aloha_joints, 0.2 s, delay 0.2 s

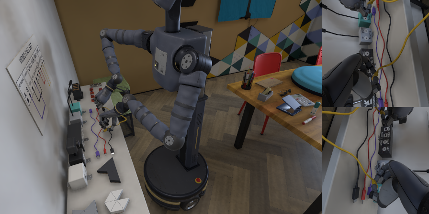R joints 95 56 -147 128 -14 -54 64, 447 -254 46, 48 -39 -79, 62 79 -1, 2, tips 18 33 107, 19 55 109, 7 45 63, -10 43 56, -22 42 51. L joints 27 19 -66 114 -7 -76 3, 463 -1 47, 51 34 -79, -55 84 1, 1, tips 17 -35 106, 18 -58 108, 6 -45 63, -10 -43 56, -22 -42 51. Torso joints 723. Base. Camera 523 799 710, -37 -74 -57, -89 46 -2
[0.470, 0.329, -1.157, 1.996, -0.130, -1.330, 0.047, 0.01, 0.017, -0.035, 0.106, 0.018, -0.058, 0.108, 0.006, -0.045, 0.063, -0.010, -0.043, 0.056, -0.022, -0.042, 0.051, 1.654, 0.972, -2.570, 2.241, -0.239, -0.951, 1.124, 0.02, 0.018, 0.033, 0.107, 0.019, 0.055, 0.109, 0.007, 0.045, 0.063, -0.010, 0.043, 0.056, -0.022, 0.042, 0.051, 0.723, 0.000, 0.000, 0.000]

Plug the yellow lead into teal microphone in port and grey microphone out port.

[0.667, 0.231, -1.271, 1.755, 0.221, -0.982, -0.240, 0.00, 0.018, -0.047, 0.100, 0.021, -0.047, 0.102, 0.006, -0.045, 0.063, -0.010, -0.043, 0.056, -0.021, -0.041, 0.052, 1.533, 1.225, -2.326, 1.973, -0.464, -0.172, 0.870, 0.00, 0.019, 0.045, 0.100, 0.022, 0.041, 0.101, 0.007, 0.045, 0.063, -0.011, 0.043, 0.056, -0.021, 0.042, 0.051, 0.726, 0.000, 0.000, 0.000]
